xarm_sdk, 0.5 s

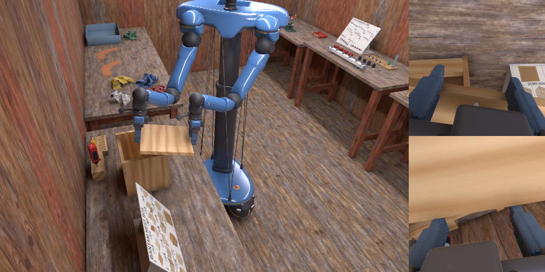R 660 -369 362, 21 -10 -97, 92 36 16, 80. L 563 -102 316, 18 -6 -98, 92 36 15, 80. Base. Camera 1827 200 1300, -79 -15 -60, -20 98 2
right.set_servo_cartesian([659.9, -368.7, 361.8, 170.7, 9.7, 110.0])
right.set_gripper_position(722)
left.set_servo_cartesian([562.6, -101.6, 315.8, 171.3, 6.8, 110.5])
left.set_gripper_position(725)
base.move(0.0, 0.0, 0.0)

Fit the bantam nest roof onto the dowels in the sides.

right.set_servo_cartesian([648.8, -453.9, 327.0, 177.2, 3.1, 117.6])
left.set_servo_cartesian([523.0, -213.8, 312.4, 177.0, 3.4, 117.3])
left.set_gripper_position(723)
base.move(-0.1, 0.0, 0.0)
